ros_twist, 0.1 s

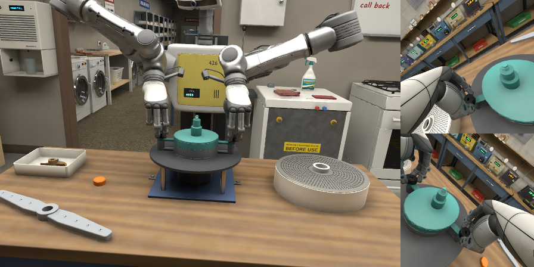R 551 -101 973, -1 0 -100, 98 21 -1, 17, tips 16 33 134, 27 67 135, 6 66 135, -11 43 68. L 551 110 973, -1 1 -100, -98 -21 0, 17, tips 16 -32 134, 27 -66 136, 6 -66 135, -11 -44 68. Base. Camera 1382 56 1245, -95 -5 -31, -6 100 4

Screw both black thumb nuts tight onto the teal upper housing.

right_twist: {linear: {x: -0.002, y: 0.005, z: 0.000}, angular: {x: 0.00, y: 0.01, z: -1.92}}
right_gripper: {position: 0.002}
right_thumb: {thumb_x: 0.000, thumb_y: 0.000, thumb_z: 0.000}
right_index: {index_x: -0.006, index_y: -0.011, index_z: -0.011}
right_middle: {middle_x: 0.000, middle_y: 0.000, middle_z: 0.000}
right_ring: {ring_x: 0.000, ring_y: 0.000, ring_z: -0.010}
left_twist: {linear: {x: 0.001, y: 0.005, z: 0.002}, angular: {x: -0.02, y: 0.01, z: -1.89}}
left_gripper: {position: 0.002}
left_thumb: {thumb_x: 0.006, thumb_y: -0.036, thumb_z: -0.021}
left_index: {index_x: -0.004, index_y: 0.023, index_z: -0.009}
left_middle: {middle_x: -0.003, middle_y: 0.019, middle_z: -0.008}
left_ring: {ring_x: 0.000, ring_y: 0.000, ring_z: -0.012}
cmd_vel: {linear: {x: 0.000, y: 0.000}, angular: {z: 0.00}}
